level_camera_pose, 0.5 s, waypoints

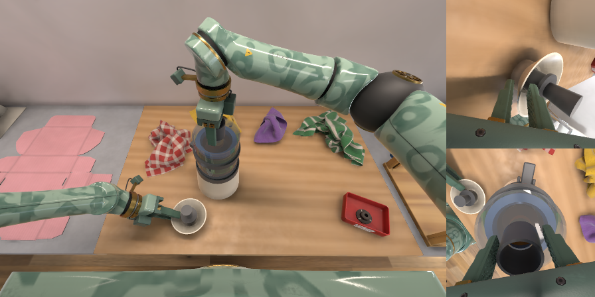R -20 381 328, 0 100 0, 22 0 98, 60. L -155 619 185, 70 72 1, 72 -70 0, 20. Base. Head 0 54. Camera 662, 0 81 58, 100 0 0
R495595332500600500522500598060 L461655296570572501572430500020 B500500500 E500500

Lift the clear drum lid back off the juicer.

R495594332500600500522500598037
